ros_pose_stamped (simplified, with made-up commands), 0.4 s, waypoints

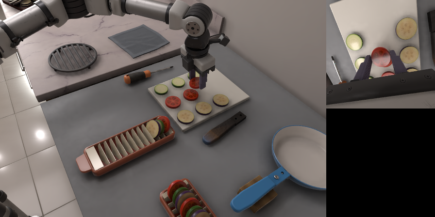R 750 -374 70, 16 -6 -99, -37 -93 0, 45. Base. Camera 186 -634 593, 55 38 -74, 60 -80 3
pose: {position: {x: 0.7498, y: -0.3744, z: 0.0698}, orientation: {x: 0.978, y: -0.188, z: 0.085, w: 0.014}}
gripper: {position: 0.0448}
base: {forward: 0.0000, left: 0.0000, turn_left: 0.000}

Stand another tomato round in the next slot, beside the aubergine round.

pose: {position: {x: 0.6160, y: -0.3119, z: 0.0890}, orientation: {x: 0.960, y: -0.184, z: 0.209, w: 0.039}}
gripper: {position: 0.0433}
base: {forward: 0.0002, left: -0.0001, turn_left: 0.000}
